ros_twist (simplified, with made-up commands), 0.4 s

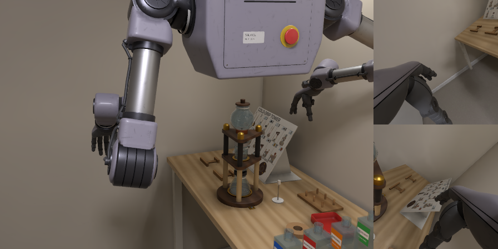R 425 -484 343, 2 0 -100, 100 -2 2, 96, tips 15 -12 123, 26 105 124, 5 106 125, -11 40 66, -27 37 60. L 333 306 291, 0 0 -100, -100 0 0, 96, tips 15 12 123, 26 -105 124, 5 -106 125, -16 -106 122, -40 -102 103. Base. Camera -766 411 706, 91 -30 -27, -32 -95 -1

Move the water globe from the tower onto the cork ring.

right_twist: {linear: {x: 0.088, y: 0.116, z: 0.190}, angular: {x: 0.05, y: 0.03, z: 0.29}}
right_gripper: {position: 0.096}
right_thumb: {thumb_x: 0.000, thumb_y: 0.000, thumb_z: 0.000}
right_index: {index_x: 0.000, index_y: 0.000, index_z: 0.000}
right_middle: {middle_x: 0.000, middle_y: 0.000, middle_z: 0.000}
right_ring: {ring_x: 0.000, ring_y: 0.000, ring_z: 0.000}
right_little: {little_x: 0.000, little_y: 0.000, little_z: 0.000}
left_twist: {linear: {x: 0.000, y: 0.000, z: 0.000}, angular: {x: 0.00, y: 0.00, z: 0.00}}
left_gripper: {position: 0.096}
left_thumb: {thumb_x: 0.000, thumb_y: 0.000, thumb_z: 0.000}
left_index: {index_x: 0.000, index_y: 0.000, index_z: 0.000}
left_middle: {middle_x: 0.000, middle_y: 0.000, middle_z: 0.000}
left_ring: {ring_x: 0.000, ring_y: 0.000, ring_z: 0.000}
left_little: {little_x: 0.000, little_y: 0.000, little_z: 0.000}
cmd_vel: {linear: {x: 0.000, y: 0.000}, angular: {z: 0.000}}
